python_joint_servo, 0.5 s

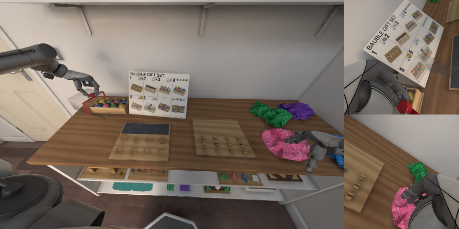R joints 52 108 -59 125 -106 45 -134, 477 -400 959, 0 0 -100, 100 0 0, 104, tips 9 -10 133, 25 112 135, 6 113 135, -11 113 131. L joints 51 101 -51 88 126 -58 -39, 570 601 1022, 1 -1 -100, -82 58 -1, 17, tips 16 -33 134, 26 -66 135, 7 -67 135, -11 -47 60. Torso joints 668. Base. Head 14 42. Camera 134 21 1374, 72 18 -67, 24 -97 0
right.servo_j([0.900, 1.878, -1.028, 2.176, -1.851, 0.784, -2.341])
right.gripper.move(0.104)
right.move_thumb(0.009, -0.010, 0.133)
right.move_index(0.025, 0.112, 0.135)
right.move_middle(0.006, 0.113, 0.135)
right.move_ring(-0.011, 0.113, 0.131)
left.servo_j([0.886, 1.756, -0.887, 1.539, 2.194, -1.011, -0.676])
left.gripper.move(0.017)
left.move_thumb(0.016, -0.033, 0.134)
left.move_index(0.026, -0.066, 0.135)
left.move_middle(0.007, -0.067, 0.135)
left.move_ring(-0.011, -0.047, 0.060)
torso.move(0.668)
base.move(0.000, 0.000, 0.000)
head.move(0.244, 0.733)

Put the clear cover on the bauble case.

right.servo_j([0.903, 1.884, -1.025, 2.178, -1.842, 0.786, -2.347])
left.servo_j([1.114, 1.457, -1.010, 1.101, 1.976, -1.070, -0.551])
left.gripper.move(0.002)
left.move_thumb(0.015, -0.054, 0.127)
left.move_index(0.024, -0.055, 0.131)
left.move_middle(0.006, -0.057, 0.131)
left.move_ring(-0.011, -0.046, 0.061)
torso.move(0.666)
